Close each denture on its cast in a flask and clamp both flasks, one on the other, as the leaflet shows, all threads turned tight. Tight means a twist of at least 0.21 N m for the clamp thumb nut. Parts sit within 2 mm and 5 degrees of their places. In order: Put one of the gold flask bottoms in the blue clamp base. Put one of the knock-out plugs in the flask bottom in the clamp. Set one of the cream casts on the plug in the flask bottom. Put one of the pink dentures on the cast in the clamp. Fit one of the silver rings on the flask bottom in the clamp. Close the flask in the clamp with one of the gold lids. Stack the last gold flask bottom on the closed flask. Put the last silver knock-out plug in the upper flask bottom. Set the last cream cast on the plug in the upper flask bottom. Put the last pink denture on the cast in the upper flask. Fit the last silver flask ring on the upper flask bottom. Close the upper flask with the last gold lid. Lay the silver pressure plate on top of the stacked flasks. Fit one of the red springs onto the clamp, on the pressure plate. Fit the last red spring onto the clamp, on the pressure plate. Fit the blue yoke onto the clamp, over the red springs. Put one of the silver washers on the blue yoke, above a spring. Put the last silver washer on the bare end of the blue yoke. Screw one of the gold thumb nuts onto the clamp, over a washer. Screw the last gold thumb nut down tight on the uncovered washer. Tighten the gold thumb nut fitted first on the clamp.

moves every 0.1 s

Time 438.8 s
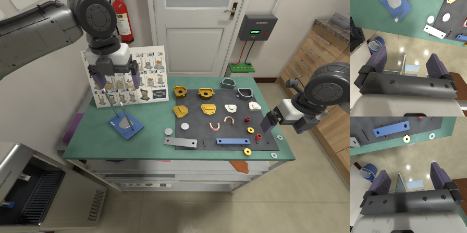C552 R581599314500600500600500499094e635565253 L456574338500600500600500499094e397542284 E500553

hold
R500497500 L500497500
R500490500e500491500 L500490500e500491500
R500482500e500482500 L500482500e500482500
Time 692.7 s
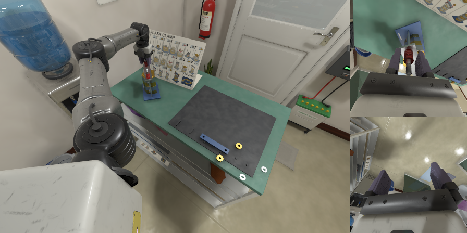C552 R586599161500600500512500401094e532564100 L453626451500600502596500471036e421574375 E583553

L500493500e499501500
L500484500e498499500
L500472500e500495499
L501464499500500500507e500490500
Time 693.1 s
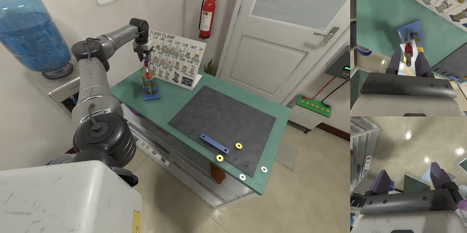C552 R586599161500600500512500401094e532565100 L453620451501600502596500471036e421573375 E583553

L508464491500497500500e496491499
L516469480500494500500e489493494
L526482468500491500500e485497492
L534495459499488500500e486501493
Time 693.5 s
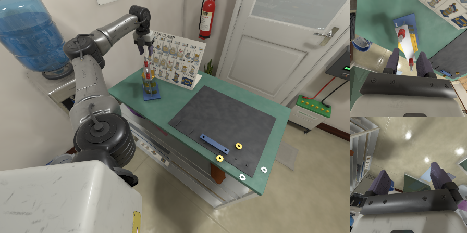C552 R586599161500600500512500401094e532565100 L459607443500600503598500479043e417570373 E583553

L538503453499486500500e488503494
L539508451499486500500
L540510451499486500500
L540509452499485500500
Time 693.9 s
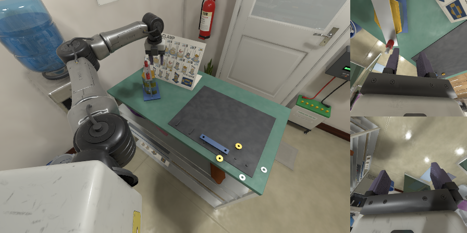C552 R586600161500600500512500401094e532565100 L476610423499600502600501499043e413571371 E583553

L540511452499485499500e505503503
L539513451499486499500e509504505
L539514451499486500500e512502507
L540515452499486500500e518502510
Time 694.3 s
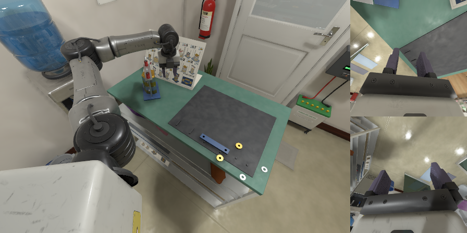C552 R586599161500600500512500401094e532564100 L492614402499600502598501521043e416571373 E583553

L540517453499486499500e522502511
L539519452499486499500e526502512
L537520453499486500500e531502513
L537521454499487500500e536504514
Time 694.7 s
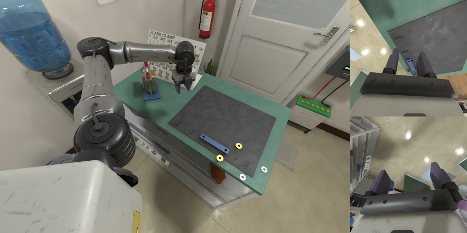C552 R586599161500600500512500401094e532565100 L509622382499600502591500541043e428572378 E583553

L538523454499487499500
L537524454499487499500
L536525455499487500500
L536525456499487500500
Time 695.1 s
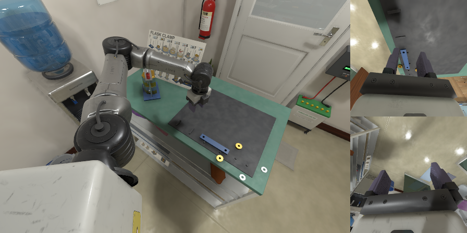C552 R586599161500600500512500401094e532565100 L525632363499600501582500558043e447574383 E583553

L535526457500487499500
L534526458500488499500
L532525460499489499500
L529524464499489500500
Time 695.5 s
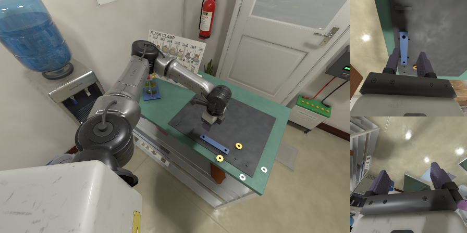C552 R586599161500600500512500401094e532565100 L539644344500600500570500572043e470578383 E583553

L525525469500490500500
L521524474500492499500
L513521484e523506494
L505516494500498500500e511503497
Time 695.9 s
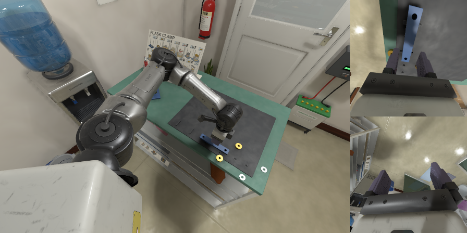C552 R586599161500600500512500401094e532565100 L548654333500600500561500579043e486583380 E583553

L501508500
hold
hold
L500500500
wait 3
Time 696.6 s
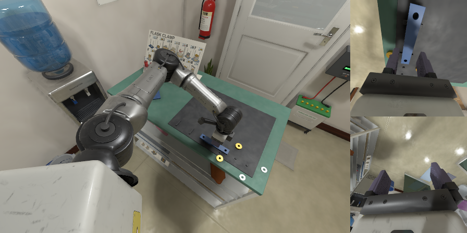C552 R586599161500600500512500401094e532565100 L549656333500600500560500580043e487584379 E583553

L500506500
L500512500
L500519500500501500500
L500522501
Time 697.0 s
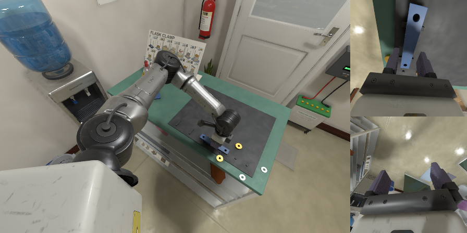C552 R586599161500600500512500401094e532565100 L549662333500600500561500579043e488586379 E583553

L499520500
L500514500
L500507500
L500502500
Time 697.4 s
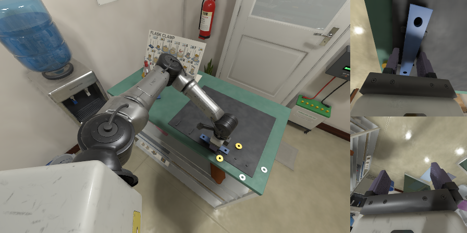C552 R586599161500600500512500401094e532565100 L548667333500600500561500579043e489588378 E583553

hold
L500500500500500500460
L500500500500500500460
L500500500500500500460
L500500500500500500460
L500500500500500500468
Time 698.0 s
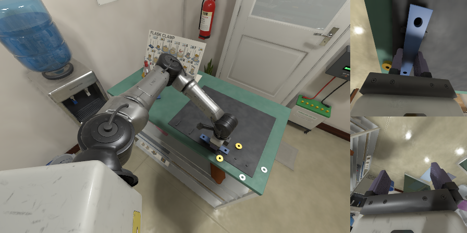C552 R586599161500600500512500401094e532565100 L548667333500600500561500579028e489588378 E583553

hold
hold
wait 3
L500493500
L499484501500499500500
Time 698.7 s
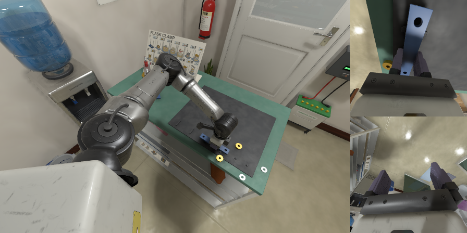C552 R586599161500600500512500401094e532565100 L548666333500600500561500579028e489588378 E583553

L494473507500495500500
L487465515500491500500
L478464523500486500500
L471466529500480500500
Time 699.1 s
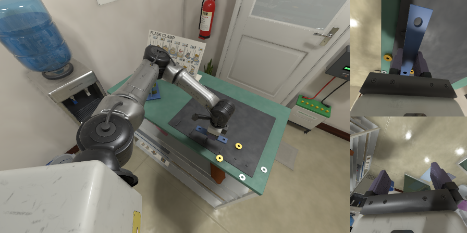C552 R586599161500600500512500401094e532565100 L541652340500600500547500588028e478582382 E583553

L466470534500477500500
L464472537500475500500
L462473539500474501500
L460474540500473501500
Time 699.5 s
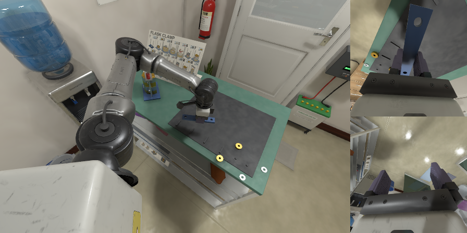C552 R586599161500600500512500401094e532565100 L527641355500600500515500599028e454575384 E583553

L460474540500472500500e442491492
L460475540500473500500e445496488
L460475541500473500500
L459476541500472501500
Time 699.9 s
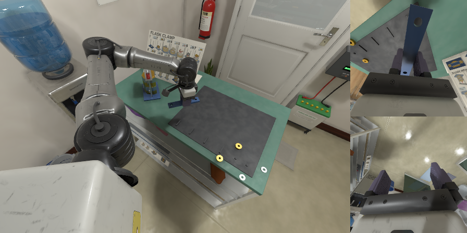C552 R586600161500600500512500401094e532565100 L508629374500600499469501595028e429572379 E583553

L459477542500472501500
L460478542501472500500
L459478542501472500500e467498482
L459479541500472500500e474498484
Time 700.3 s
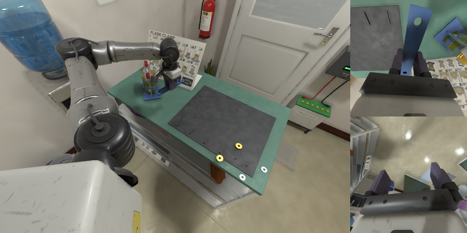C552 R586599161500600500512500401094e532564100 L490619392500600500432500573028e413569371 E583553

L459480542500472501500e478498486
L459480543500472501500e484496489
L458481543500471500500e488496491
L458482543501471500500e490495492
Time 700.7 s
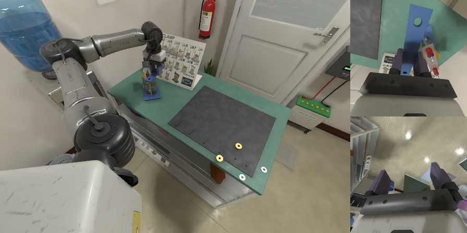C552 R586599161500600500512500401094e532564100 L472611411501600499407501538028e405568365 E583553

L459483542501472501500e494496495
L460484541500472501500e499496499
L462489539500474500500
L465494537501476500500
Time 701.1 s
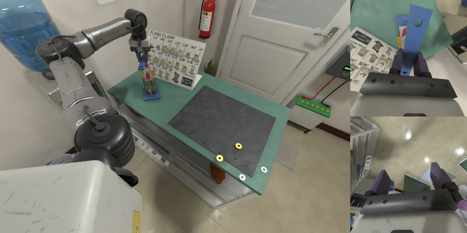C552 R586600161500600500512500401094e532565100 L454606428501600499400501498028e403567364 E583553

L471503531501480501500
L478511524501484501500
L489516513500491501500
L497515504
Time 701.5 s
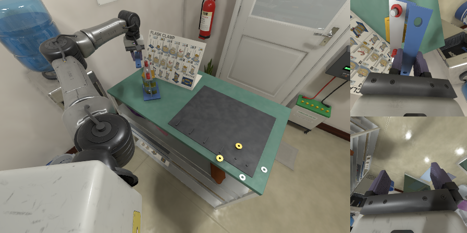C552 R586599161500600500512500401094e532565100 L446611436500600499402500479028e405567366 E583553

L502509501
hold
hold
hold
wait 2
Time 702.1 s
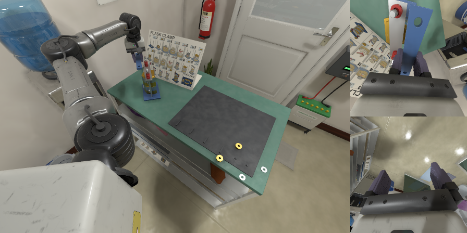C552 R586599161500600500512500401094e532565100 L447612436500600500402500479028e405567366 E583553

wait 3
L504500501
L509500502e506504505
L516500504
L520499505
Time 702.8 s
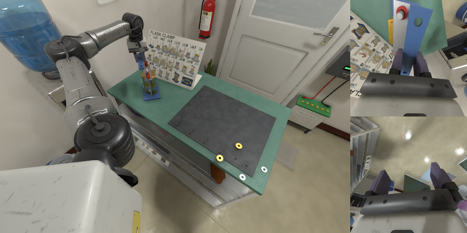C552 R586599161500600500512500401094e532565100 L450613437500600499402500479028e408568368 E583553

L518499505
L512499503
hold
L501500501
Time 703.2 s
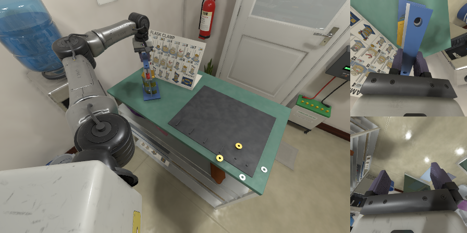C552 R586599161500600500512500401094e532565100 L456613438500600499402499479028e412568370 E583553

L500502501
L500504500
L500506500
L500507500
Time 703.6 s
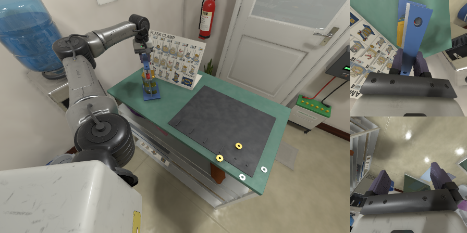C552 R586599161500600500512500401094e532565100 L456615438500600500402500479028e412568370 E583553

L500510500
L500512500
L500511500
L500508501e500505500
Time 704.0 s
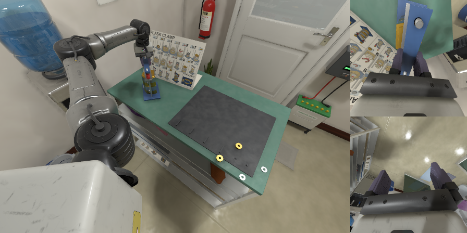C552 R586599161500600500512500401094e532565100 L456620438500600499402499479028e412569370 E583553

L500504501
hold
hold
hold
L500501500
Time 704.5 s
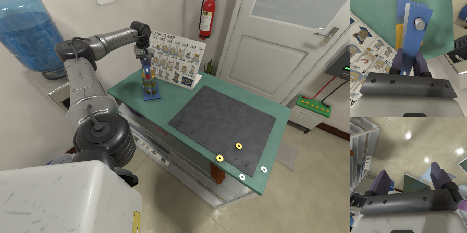C552 R586599161500600500512500401094e532565100 L456622438500600500402500479028e412571370 E583553

L500504500
hold
hold
L500501500500500500512
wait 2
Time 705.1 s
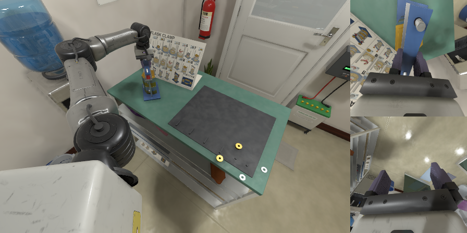C552 R586599161500600500512500401094e532565100 L456623438500600500402500479028e411571370 E583553

hold
hold
hold
hold
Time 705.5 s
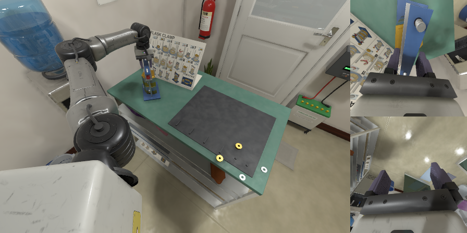C552 R586599161500600500512500401094e532565100 L456623438500600500402500479040e412571370 E583553

hold
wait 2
L500493500
L500485500
L501473499500501500500
